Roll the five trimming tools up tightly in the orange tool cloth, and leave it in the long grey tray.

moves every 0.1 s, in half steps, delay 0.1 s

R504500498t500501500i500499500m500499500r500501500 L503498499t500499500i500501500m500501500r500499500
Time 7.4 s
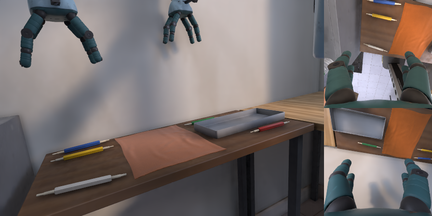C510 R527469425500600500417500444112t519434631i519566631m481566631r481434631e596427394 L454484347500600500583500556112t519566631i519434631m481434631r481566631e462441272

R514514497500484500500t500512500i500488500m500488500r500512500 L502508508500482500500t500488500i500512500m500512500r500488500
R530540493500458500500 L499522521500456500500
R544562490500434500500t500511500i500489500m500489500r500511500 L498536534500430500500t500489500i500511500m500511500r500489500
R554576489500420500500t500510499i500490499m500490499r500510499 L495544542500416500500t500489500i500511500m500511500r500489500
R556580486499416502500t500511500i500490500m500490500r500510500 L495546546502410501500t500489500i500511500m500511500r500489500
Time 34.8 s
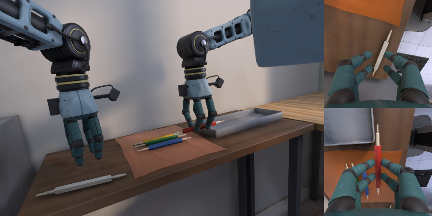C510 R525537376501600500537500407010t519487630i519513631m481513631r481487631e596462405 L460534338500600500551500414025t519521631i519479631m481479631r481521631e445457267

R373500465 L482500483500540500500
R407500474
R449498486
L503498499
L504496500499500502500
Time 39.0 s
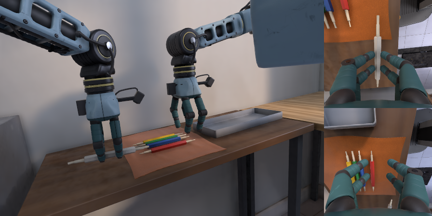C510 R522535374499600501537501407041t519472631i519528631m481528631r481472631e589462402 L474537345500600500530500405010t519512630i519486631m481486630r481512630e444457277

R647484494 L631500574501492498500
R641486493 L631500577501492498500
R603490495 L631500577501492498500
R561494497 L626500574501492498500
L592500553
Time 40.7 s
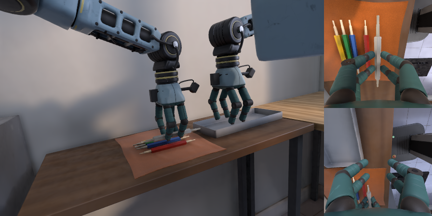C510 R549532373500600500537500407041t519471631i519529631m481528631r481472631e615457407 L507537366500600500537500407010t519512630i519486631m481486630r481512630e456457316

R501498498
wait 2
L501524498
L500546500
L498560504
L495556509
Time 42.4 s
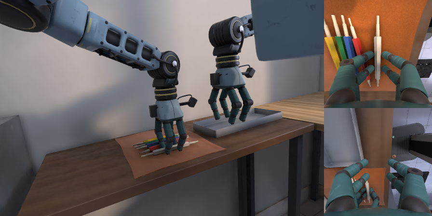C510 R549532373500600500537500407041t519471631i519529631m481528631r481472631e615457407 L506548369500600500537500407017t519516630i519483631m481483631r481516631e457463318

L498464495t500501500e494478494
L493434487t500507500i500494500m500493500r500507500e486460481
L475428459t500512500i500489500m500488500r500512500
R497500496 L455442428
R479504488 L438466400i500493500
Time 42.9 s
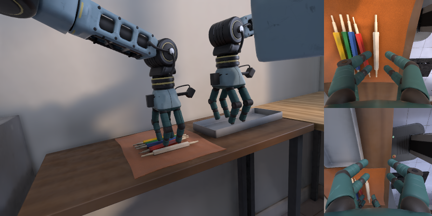C510 R549532374500600500537500407041t519471631i519529631m481528631r481472631e615457407 L504539366500600501537501407032t519525631i519477631m481476631r481524631e455458315

R459508480 L433482393m500497500
R443510471 L450494416
R436512467 L471498450
R434514466e419508490
R435514469
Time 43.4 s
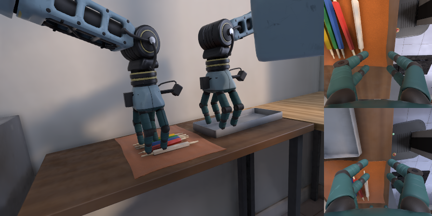C510 R540534369500600500537500407041t519471631i519529631m481528631r481472631e606459407 L494536350500600501537501407040t519529631i519472631m481472631r481529631e447456297

R435514469
R438512468
R454508475
hold
hold
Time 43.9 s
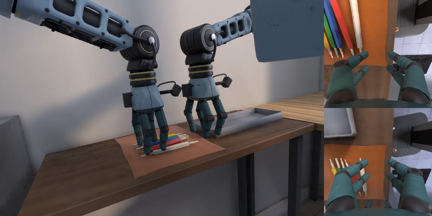C510 R528536364501600500537500407041t519471631i519529631m481528631r481472631e591461403 L494537350500600500537500407040t519529631i519472631m481472631r481529631e447456296

hold
hold
hold
R502522501 L501520498
R502542501 L500540500
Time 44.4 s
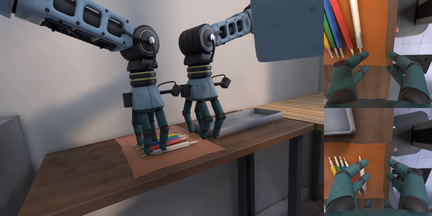C510 R528536363500600500537500407041t519471631i519529631m481528631r481472631e590461403 L494537350500600500537500407040t519529631i519472631m481472631r481529631e447456296

R502558501 L502556501
R502558501 L502558501
R502550501 L503550499
R502540501 L501540498
L501524498
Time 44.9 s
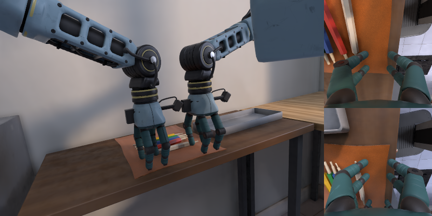C510 R528547364500600500537500407041t519471631i519529631m481528631r481472631e589466402 L494547350500600500537500407040t519529631i519472631m481472631r481529631e447460298

Rt500506500i500495500m500495500r500505500 Lt500496500i500505500m500504500r500496500
R503504499
Ri500495500m500495500 Lt500496500m500504500r500496500
Rt500506500i500495500m500495500r500505500 Lt500496500i500504500m500504500r500496500
Ri500495500m500495500r500505500 Lt500496500i500504500m500504500r500496500
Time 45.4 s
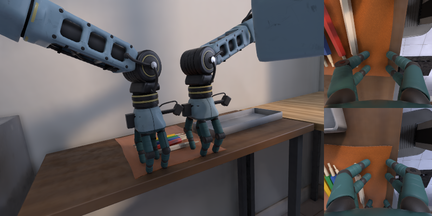C510 R527548364500600500537501407032t519476631i519524631m481524631r481476631e589468402 L494548350500600501537501407034t519525631i519475631m481475631r481526631e447461299

Rt500505500i500495500m500495500 Lt500496500i500504500m500504500r500496500
Rt500505500i500495500m500495500r500505500 Lt500496500i500504500m500504500r500496500
Rt500505500i500495500m500495500r500505500 Lt500496500i500504500m500504500r500496500
Rt500505500i500495500m500495500 Lt500496500i500504500m500504500r500496500
Rt500505500i500495500m500495500r500505500 Lt500496500i500499500m500499500r500501500
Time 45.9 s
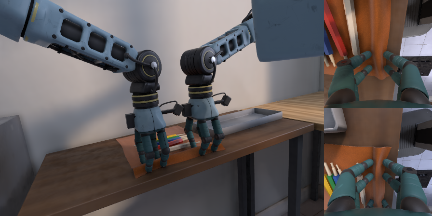C510 R527548364500600500537501407018t519483631i519517631m481518631r481482631e589468402 L494548350500600501537500407023t519518631i519479631m481479631r481522631e447461299

Rt500505500i500495500m500495500r500505500 Lt500496500
Rt500505500i500495500m500495500 Lt500496500
Rt500505500i500495500m500495500r500505500 Lt500496501
Rt500505500i500495500m500495500r500505500
Rt500505500i500495500m500495500 Lt500496501
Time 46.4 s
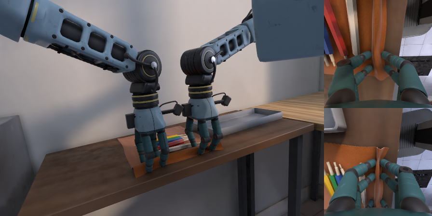C510 R527548364499600500537501407004t519490631i519510631m481511631r481488631e589468402 L494548350500600500537500407018t519513631i519478630m481479630r481522631e447461299

Rt500505500i500495500m500494500r500505500 Lt500495500
Rt500505500i500494500m500494500r500505500 Lt500494500
Rt500501499i500493499m500493499 Lt500494499
Ri500498499m500492499r500507499 Lt500494500
Rt500506498i500493497m500493497r500506498 Lt500495500
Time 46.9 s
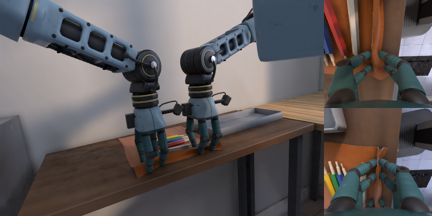C510 R528548363500600500537500407000t519492632i519508633m481508633r481490632e589468402 L494548350501600500537500407013t518507631i519478631m481478630r481523631e447461299

Rt500511496i500486493m500486493r500514494 Lt500495500
Rt500515493i500479489m500479488r500520489 Lt500499499i500501500r500499500
Rt500516492i500477487m500477487r500522488 Lt500495497i500509498m500508498r500491498
Lt500491495i500516495m500516495r500484495
Ri500477488 Lt500489494i500519493m500519493r500480493
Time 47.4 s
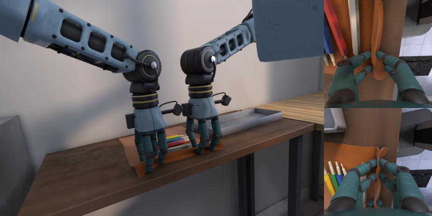C510 R528548363500600500537500407000t519493632i519508632m481507632r481491632e589468402 L494549350500600500537500407003t518501629i519482630m481481630r481520630e447461299

Lm500515495
Lt500490495r500491497
Li500516495
hold
Lt500490495i500516494
Lt500489495m500508497
Li500516494
Li500517494r500492497
Rm500478488
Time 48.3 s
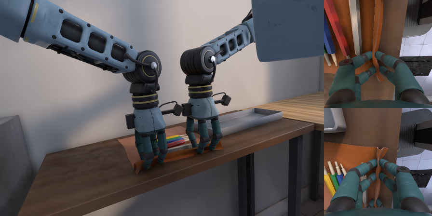C510 R528548363500600500537500407000t519493632i519508632m481507632r481491632e589468402 L494549350500600500537500407000t519500629i519484630m481492627r481509627e447461299

R503504499 L502502496t500489494m500508496
R507500488 L507496488i500518493m500509496e498492499
R511492476 L511488476
R512476474 L512472474
R509458484498500499500 L506458485497500501500
R496452511495500497500 L496454511492500498500
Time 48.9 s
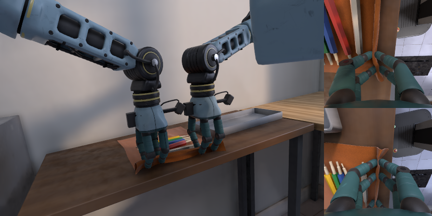C510 R529546361500600500537500407000t519493632i519508632m481507632r481491632e589468402 L495546347500600500537500407000t519499630i519483630m481492627r481508628e447460298

R486458538487500495500 L486458538487500495500
R478472561483500493500 L479470559483500493500
R475482571479500493500 L475482571481500492500r500491496
R475494571481500494500 L475494571481500494500
R477504567483500493500 L476504569483500493500
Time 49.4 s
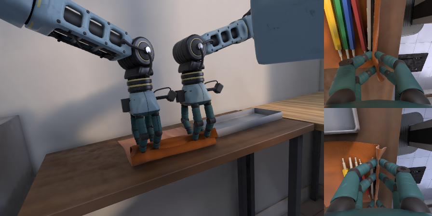C510 R525540369504600491537490408000t519493632i519508632m481507632r481491632e591465403 L492540356504600491537490408000t519499630i519483630m481492627r481509628e448457301

R477512563485500494500 L479510564485500494500
R480514557487500495500r500521489 L480514557487500495500
R487512541490500497500t500510495i500484492m500485492r500515493 L487512541t500495497i500514495m500505498r500495498
Rt500500498i500497496m500498496r500503497 Lt500507500i500507499m500498501r500501501
Rt500493499i500506498m500507498r500495499 Lt500514501i500502501m500494503r500506503
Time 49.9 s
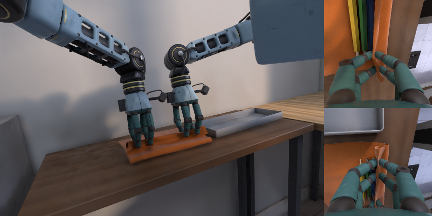C510 R521542380508598481537479409000t519493632i519508632m481508632r481491631e590469402 L487542367508598481536479409000t519500630i519484630m481492627r481509628e453460312

Rt500492500i500507499m500508499r500493500 L500500500500500500500t500515501m500493503r500507503
Rt500492500i500508500m500508500r500492500 Lt500511501i500498502m500494503
Rt500497501i500504501m500504501r500496501 Lt500504501
Rt500499500m500501500r500499500 Li500499500m500499501r500501501
R500500500502500501500t500494500i500507500m500506500r500494500 L503498499502500501500t500506500i500493500m500493500r500507500
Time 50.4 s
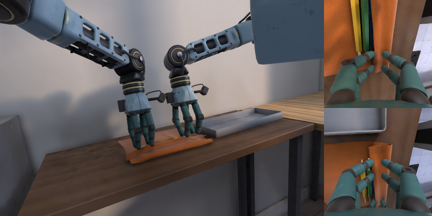C510 R521542381508598481537479409015t519484631i519516631m481516631r481484631e590469402 L487542367508598481536479409015t519516631i519485631m481485631r481515631e454461313

R501498498510500503500t500488500i500511500m500511500r500489500 L502498496511500504500t500511500i500488500m500488500r500512500
R502498496520500509500e503478504 L502498496520500509500
R503498495528500511500t500494500i500507500 L503500495528500511500e485486473
R504500493532500513500 L503500495532500513500
R504500493532500513500 L503500495532500513500
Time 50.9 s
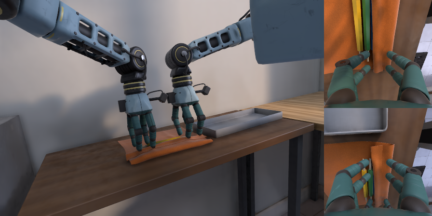C510 R521542381504600491537490408037t519473631i519526631m481526631r481474631e590467402 L487542367503599491537490408036t519526631i519474631m481474631r481527631e452460310

R504500493532500513500 L504500493533500511500
R503500495532500513500 L504500493533500511500
R501500498532500513500 L504498497533500511500
R497500514525500509500 L497498514
R489500533 L490498535513500505500
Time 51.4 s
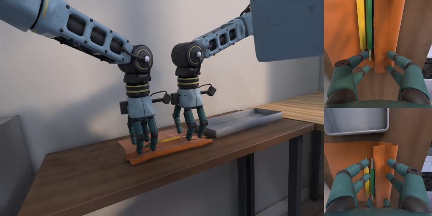C510 R521542380495599512537513408038t519473631i519527631m481527631r481473631e590462402 L487543367495599512537513408037t519527631i519473631m481473631r481527631e449458304

R484500550 L483498552
R479500559 L478498561
R479494559498500499500 L477492563498500499500
R481488560496500500500i500499500 L480482557494500499500t500506500i500495500m500495500r500505500
R488472560489500496500 L498470542489500496500t500517500i500483500m500483500r500517500
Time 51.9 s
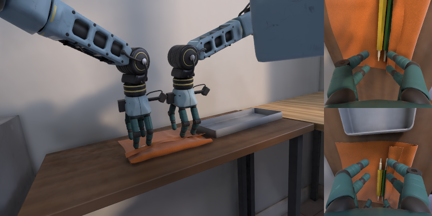C510 R517542389494599516537517409038t519473631i519527631m481527631r481473631e589462402 L483542376494599515537516409037t519527631i519473631m481473631r481527631e451458307

R498458563482500495500 L521460525483500493500t500528500i500471500m500472500r500528500e523482538
R512458573481500494500 L545466504483500493500t500526500i500472500m500473500r500527500
R525468584482500495500 L563474489487500495500t500517499i500481499
R533478593485500494500 L574484481490500497500
R535484594487500495500 L577488476490500497500
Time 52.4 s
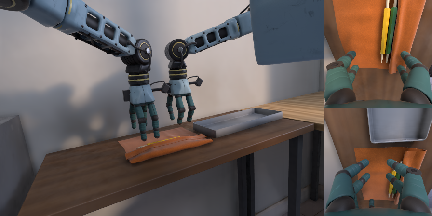C510 R517536404498600505537505407037t519473631i519526631m481527631r481473631e592461403 L489537380498600505537506407099t519558632i519443632m481444632r481557631e454456314

R528488570 L577492476491500495500
L574492477493500496500
L554494481495500497500
L532496488
hold
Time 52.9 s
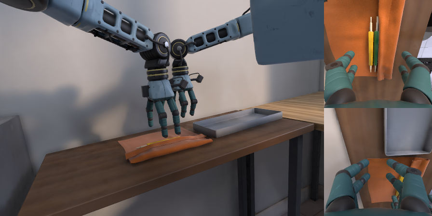C510 R521534415500600500537500407037t519473631i519526631m481527631r481473631e595462404 L502535377500600501537501407101t519559631i519441631m481442631r481559631e458455319

hold
hold
L501500498t500494500i500506500m500505500r500494500
L502502496t500488500i500512500m500511500r500488500
L503504495t500488500
L503504495t500489500i500511500m500510500r500489500
